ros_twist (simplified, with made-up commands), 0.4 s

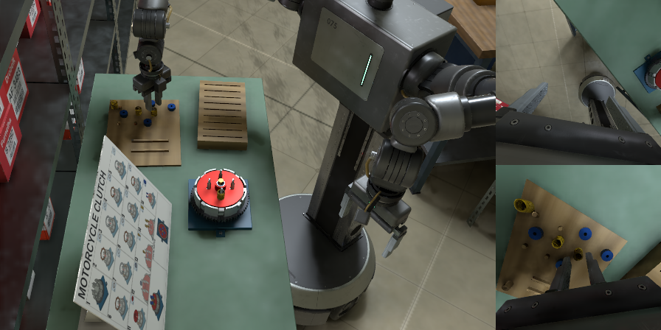R 471 -401 55, 0 0 -100, -98 -18 0, 28. L 447 390 293, 0 0 -100, 0 -100 0, 110. Camera 1080 665 1151, -47 -48 -74, -78 62 9

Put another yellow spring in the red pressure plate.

right_twist: {linear: {x: 0.000, y: 0.001, z: -0.043}, angular: {x: 0.01, y: 0.00, z: 0.00}}
right_gripper: {position: 0.028}
left_twist: {linear: {x: 0.000, y: 0.000, z: 0.000}, angular: {x: 0.00, y: 0.00, z: 0.00}}
left_gripper: {position: 0.110}
